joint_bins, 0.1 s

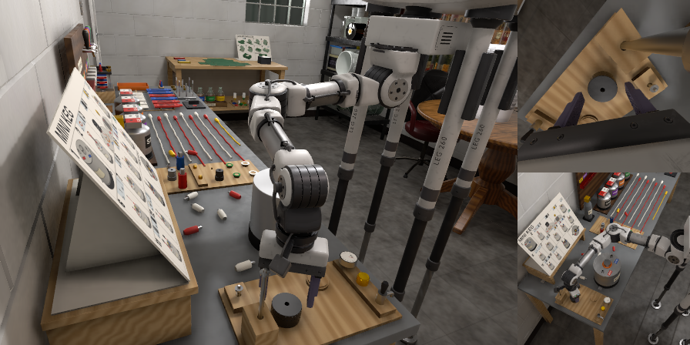R joints 20 84 -95 86 85 -84 22, 766 227 60, 1 1 -100, 70 -71 0, 74. Torso joints 659. Base. Camera 1103 533 518, -57 -70 -43, -80 60 7

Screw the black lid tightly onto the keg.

128 126 127 128 126 129 128 163 128 128 128 128
